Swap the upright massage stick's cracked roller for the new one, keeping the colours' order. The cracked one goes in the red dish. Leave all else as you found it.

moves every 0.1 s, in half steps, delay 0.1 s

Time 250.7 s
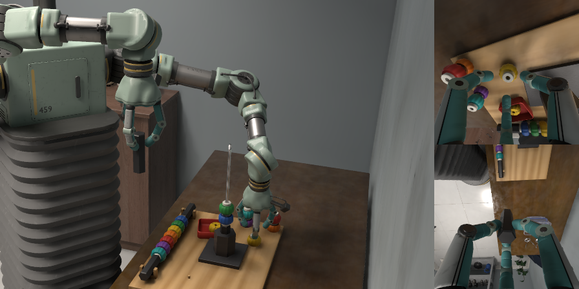C523 R460617530500600500567500426021t500481646i517509646m484509647e389561531 L535716611501599516494516401053t500535646i530483646m470483646e519623662

L496534503
L498536502
L498532500
L496524501
hold
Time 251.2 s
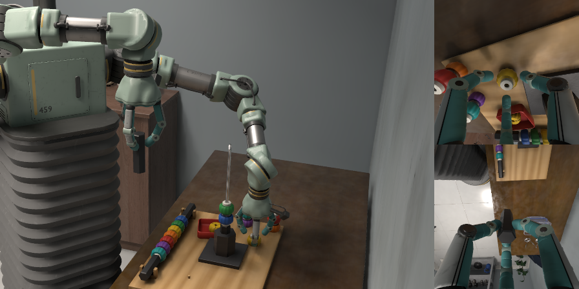C523 R460617530500600500567500426021t500481646i517509646m484509647e389561531 L535722611500599516495516401053t500535646i530483646m470483646e519627660

hold
hold
L498496500t500495500i496502500m503502500
hold
Lt500495500i496502500m503502500
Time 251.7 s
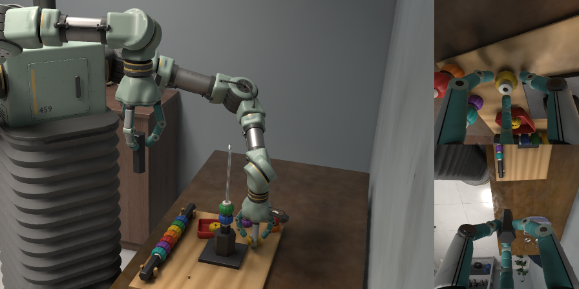C523 R460617530500600500567500426021t500481646i517509646m484509647e389561531 L535724611500599516495516401050t500533646i529483646m471483646e519628659

Lt500495500i496502500m503502500
Lt500495500i496502500m503502500
Lt500495500i496502500m503502500
Lt500495500i496502500m503502500
Lt500501500i501500500m501500500
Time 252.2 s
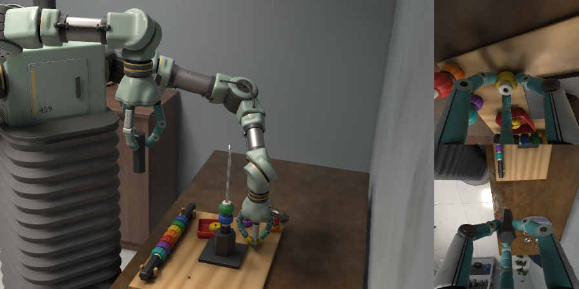C523 R460617530500600500567500426021t500481646i517509646m484509647e389561531 L535724611500599516495516401039t500526647i524485647m475486646e519628659

Lt500497499i496503498m504502499
hold
Lt500496499
Li495503499
hold
hold
